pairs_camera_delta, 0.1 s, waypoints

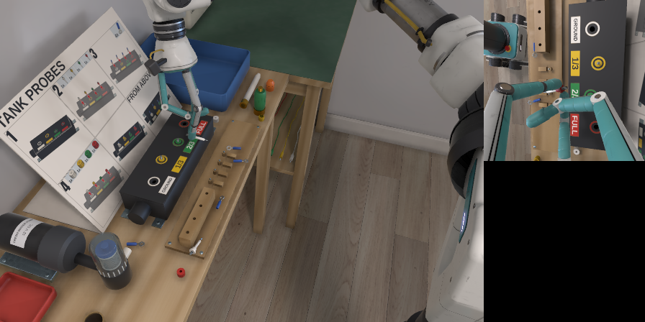R -115 -59 897, 10 87 49, -63 -33 70, 33, tips 0 -11 200, -38 -22 150, -11 7 200. Base. Camera 741, 1 -68 -73

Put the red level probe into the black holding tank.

position x=-8 y=-16 z=+13 rotation rx=-7.4 ry=-21.6 rz=-1.3 grip=-14 thumb thumb_x=+0 thumb_y=+3 thumb_z=-1 index index_x=+0 index_y=+0 index_z=+0 middle middle_x=+4 middle_y=-4 middle_z=-1 | base forward=+0 left=+1 turn_left=+0.0
